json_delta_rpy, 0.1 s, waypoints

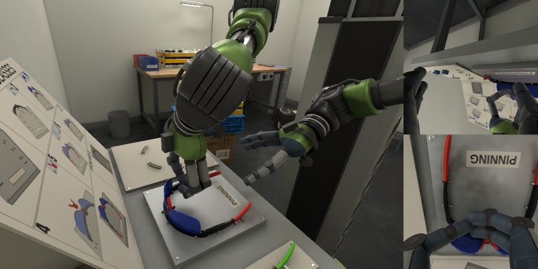R 417 -88 32, -1 0 -100, 6 100 0, 0, tips 0 -6 129, 12 4 130, -12 5 130. L 244 -70 48, 53 -63 -57, 73 68 -6, 126, tips 0 75 145, 12 -74 147, -12 -74 147. Base. Camera 614 184 313, -59 -69 -43, -77 63 4

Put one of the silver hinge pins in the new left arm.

{"right": {"position": {"x": -18.7, "y": -29.8, "z": 16.1}, "rotation": {"roll": 0.6, "pitch": -2.5, "yaw": -5.7}, "thumb": {"thumb_x": 0.0, "thumb_y": 2.5, "thumb_z": -1.3}, "index": {"index_x": 0.0, "index_y": -1.5, "index_z": -0.9}, "middle": {"middle_x": 0.0, "middle_y": -2.7, "middle_z": -1.6}}, "left": {"position": {"x": -0.6, "y": 0.1, "z": 0.3}, "rotation": {"roll": 0.1, "pitch": 0.0, "yaw": 0.0}}, "base": {"forward": 0.1, "left": -0.1, "turn_left": 0.0}}
